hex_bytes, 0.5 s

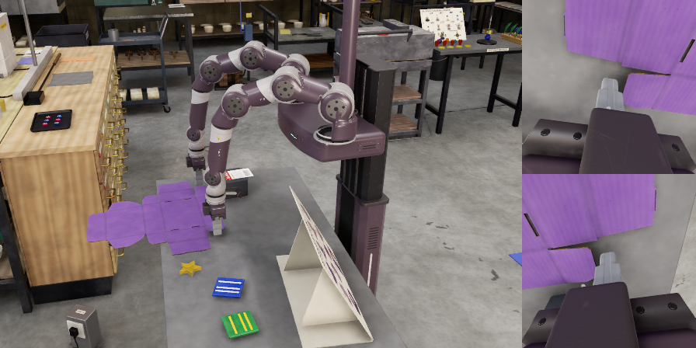R -266 998 1919, 0 100 0, -27 0 96, 0. L -161 997 1540, 0 100 0, -27 0 96, 0. Base. Camera 1026, 0 45 89, 100 1 0

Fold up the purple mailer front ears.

7ED7CE880800800800FFF7EC85687C800800800FFF800800800
